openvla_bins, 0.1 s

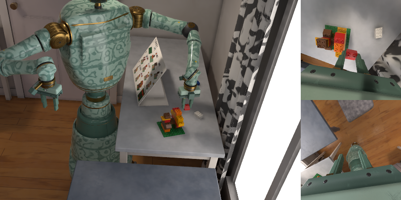R -453 28 1505, -7 80 60, -96 -23 18, 45. L 200 32 1831, -7 79 60, 97 -8 22, 30. Base. Camera 1265, 7 -80 -60

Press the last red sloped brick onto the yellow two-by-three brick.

128 128 128 128 128 128 105 121 135 122 129 125 126 0 128 128 128
